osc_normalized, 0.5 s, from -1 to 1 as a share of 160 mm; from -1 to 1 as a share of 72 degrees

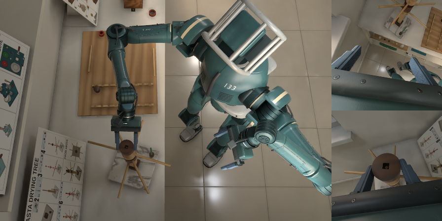R 553 -42 366, 51 57 -64, 75 -67 0, 57. L 313 218 474, 46 -27 -85, -52 -85 -1, 110. Base. Camera 652 295 1614, -24 -26 -94, -76 65 1

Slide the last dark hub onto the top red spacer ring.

[0.001, 0.002, -0.060, 0.000, 0.000, 0.000, 0.14, 0.000, 0.000, 0.000, 0.000, 0.000, 0.000, -1.00, 0.000, 0.000, 0.000]
